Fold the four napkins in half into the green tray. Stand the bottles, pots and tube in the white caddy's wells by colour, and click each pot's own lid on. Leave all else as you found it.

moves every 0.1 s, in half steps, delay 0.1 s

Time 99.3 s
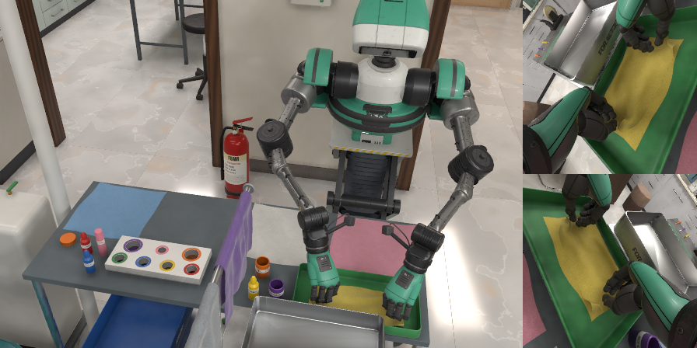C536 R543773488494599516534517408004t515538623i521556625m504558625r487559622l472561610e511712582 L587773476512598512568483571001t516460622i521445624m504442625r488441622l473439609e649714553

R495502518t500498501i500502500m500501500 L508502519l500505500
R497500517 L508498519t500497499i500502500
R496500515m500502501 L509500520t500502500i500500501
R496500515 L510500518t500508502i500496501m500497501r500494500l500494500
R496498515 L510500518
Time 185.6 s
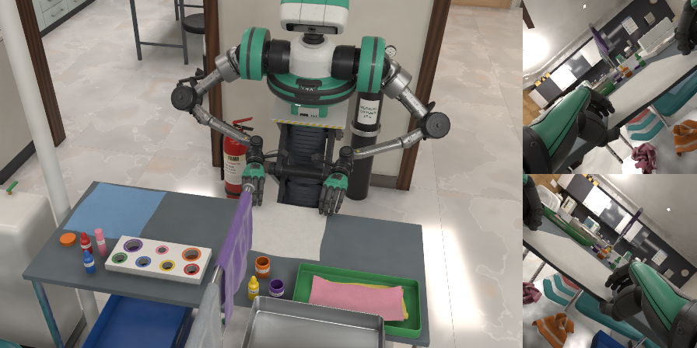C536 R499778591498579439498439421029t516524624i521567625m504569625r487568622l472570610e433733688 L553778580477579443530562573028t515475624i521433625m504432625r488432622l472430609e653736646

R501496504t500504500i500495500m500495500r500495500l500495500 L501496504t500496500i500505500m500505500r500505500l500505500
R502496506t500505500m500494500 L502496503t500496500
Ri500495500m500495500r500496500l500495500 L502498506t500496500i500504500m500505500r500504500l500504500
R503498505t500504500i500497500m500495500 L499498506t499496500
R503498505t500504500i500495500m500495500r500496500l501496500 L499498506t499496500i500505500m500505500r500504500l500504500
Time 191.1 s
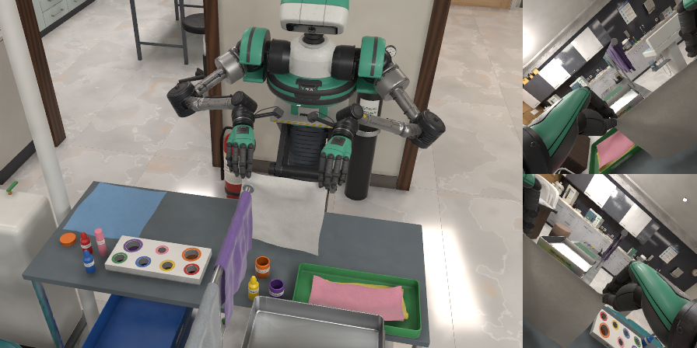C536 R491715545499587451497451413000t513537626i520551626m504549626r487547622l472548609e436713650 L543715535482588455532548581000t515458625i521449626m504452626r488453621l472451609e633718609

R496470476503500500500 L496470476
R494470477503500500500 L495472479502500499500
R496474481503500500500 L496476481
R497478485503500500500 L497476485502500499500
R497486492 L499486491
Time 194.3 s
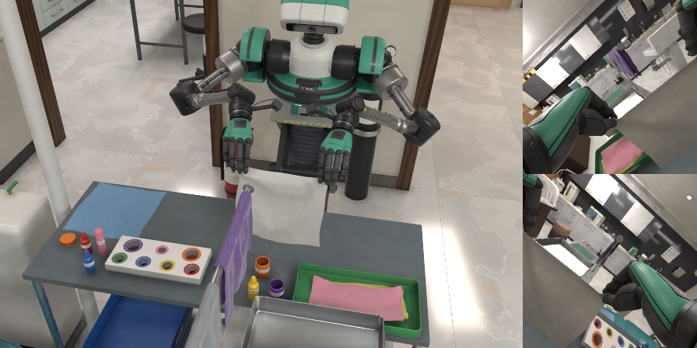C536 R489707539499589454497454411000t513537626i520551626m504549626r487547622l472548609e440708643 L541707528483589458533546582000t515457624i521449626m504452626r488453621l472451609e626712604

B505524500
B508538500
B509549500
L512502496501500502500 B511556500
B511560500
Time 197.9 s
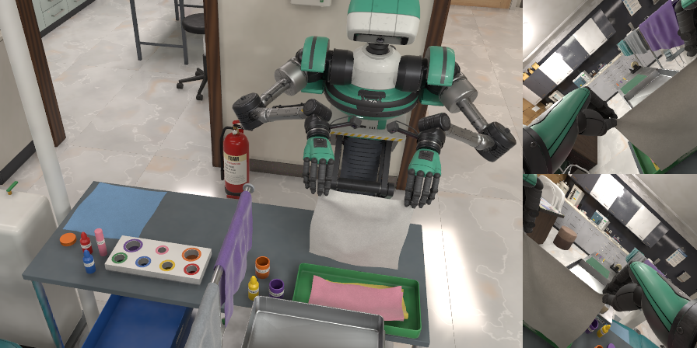C536 R541706514498589455497455411000t513537626i520551626m504549626r487547622l472548609e493707620 L592706503483589458533545583000t515457624i521449626m504452626r488453621l472451609e676712581

R502498479 L503496481
R502498479 L502498479
R501500477 L502498479
R501502477500500500500 L502502479
R501504477 L502504479
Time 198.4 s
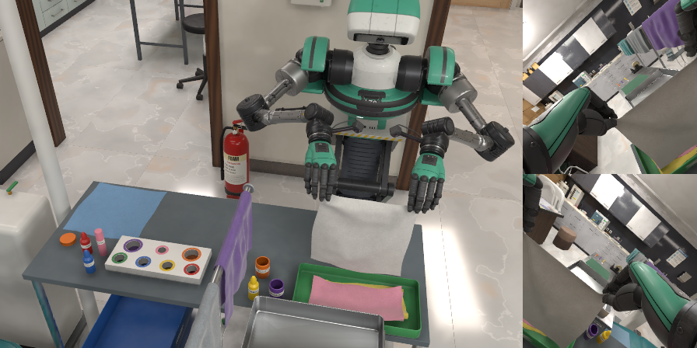C536 R541706508498589455497455411000t513537626i520551626m504549626r487547622l472548609e496707616 L593706497483589458533545583000t515457624i521449626m504452626r488453621l472451609e674711580

R502506482 L502506482
R501508484 L503508483
R500510490 L502510489
R500512493 L501510494
R500512497 L500510497
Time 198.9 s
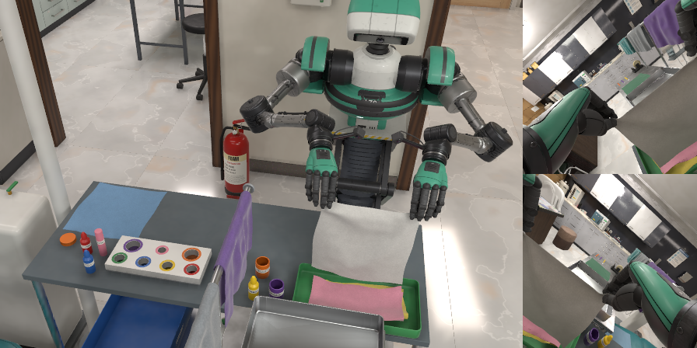C536 R542708503498589455497455411000t513537626i520551626m504549626r487547622l472548609e499707614 L594708493483589458533545583000t515457624i521449626m504452626r488453621l472451609e673711580

R502510499 L502510499
R500504500 L500506500
L500502500
hold
hold
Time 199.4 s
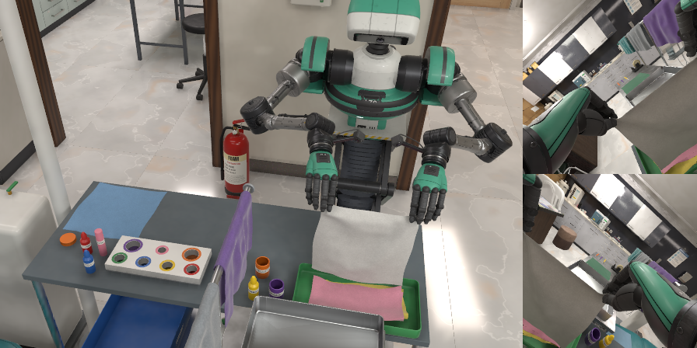C536 R542710503498589455497455411000t513537626i520551626m504549626r487547622l472548609e499708614 L594710492483589458533546583000t515457624i521449626m504452626r488453621l472451609e673712580

hold
R500500500
L501498502
R503500500
hold
hold
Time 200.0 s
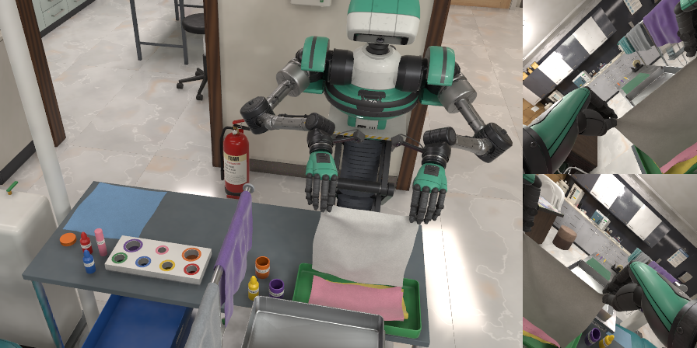C536 R542710503498589455497455411000t513537626i520551626m504549626r487547622l472548609e499708614 L594710493483589458533546583000t515457624i521449626m504452626r488453621l472451609e673712580

hold
hold
hold
hold
hold
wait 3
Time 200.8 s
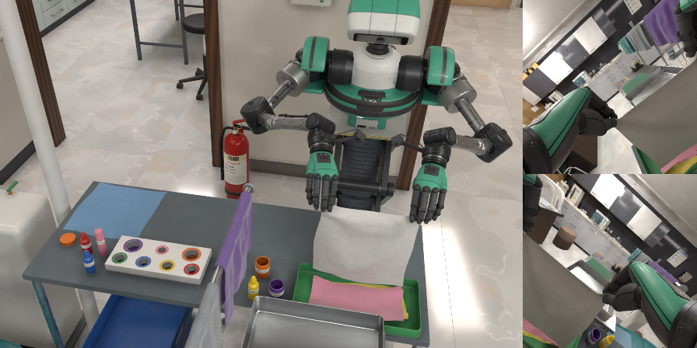C536 R542710503498589455497455411000t513537626i520551626m504549626r487547622l472548609e499708614 L594710493483589458533546583000t515457624i521449626m504452626r488453621l472451609e673712580

hold
hold
hold
hold
hold
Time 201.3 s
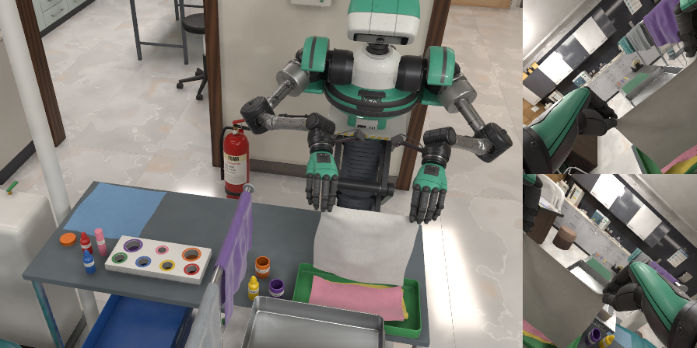C536 R542710503498589455497455411000t513537626i520551626m504549626r487547622l472548609e499708614 L594710493483589458533546583000t515457624i521449626m504452626r488453621l472451609e673712580

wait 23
R500506503 L502506503
R498514504 L501514504
R499518506497500500500 L501520504
R500520503 L500520503498500501500
R499522498 L499520498496500501500
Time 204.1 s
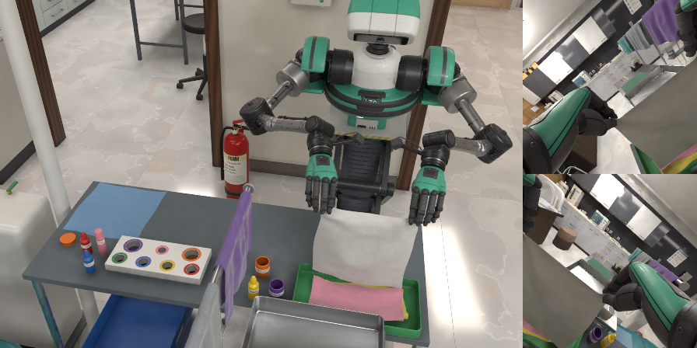C536 R542713504499589454497454411000t513537626i520551626m504549626r487547622l472548609e499709615 L594713493483589458533546583000t515457624i521449626m504452626r488453621l472451609e674713581

R498522494498500501500 L500520493
R496522488496500501500 L498522487498500501500
R495522482496500501500 L496524481497500502500
R496522476496500501500 L496524476
R496524476496500501500e507502495 L496524476496500501500
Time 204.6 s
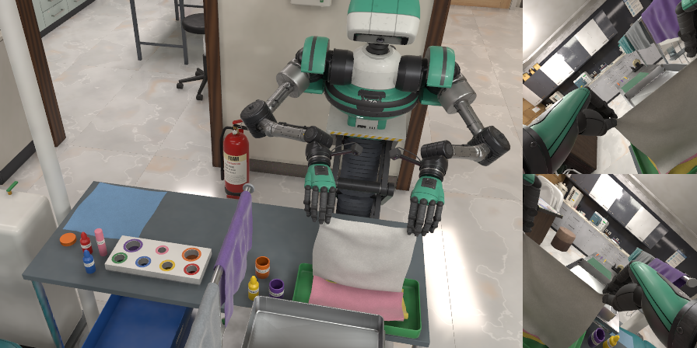C536 R541719500498587451497451413000t513537626i520551626m504549626r487547622l472548609e499712616 L593719490482587455533549581000t515458624i521449626m504452626r488453621l472451609e673716582

R496526476 L496524476
R493524476497500500500 L496526476496500501500
R494526475496500501500 L494526475
R494526475496500501500 L494526475497498502500
R493528473497500500500 L496526473497498502500e486500498
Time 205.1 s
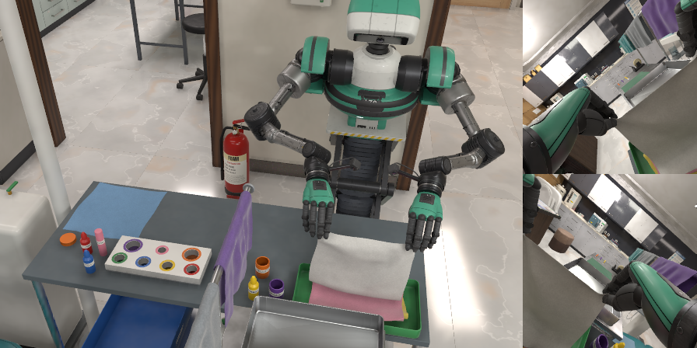C536 R540726493498586449498449414000t513537626i520551626m504549626r487547622l472548609e502714614 L592726483481586453532551580000t515458625i521449626m504452626r488453621l472451609e670718582

R493526473497500500500 L494526475497500502500
R493526473496500501500 L496524473496500501500
R494526475496500501500 L494528475
R494526475 L494528475497500502500
R493526476497500500500 L494524475
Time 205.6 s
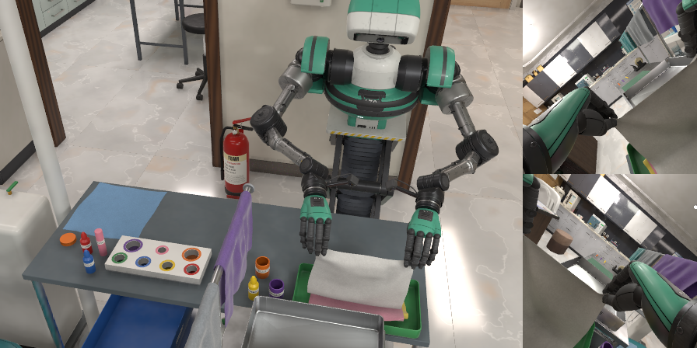C536 R538733486498584447498447416000t513537626i520551626m504549626r487547622l472548609e507715611 L590733476480585450531553579000t515458625i521449626m504452626r488453621l472451609e665718581

R493524476496500501500 L496524476496500501500
R494522477 L496522476
R495522479497500500500 L495524479
R495520479497500500500 L495520479498500501500
R495520479 L496518481
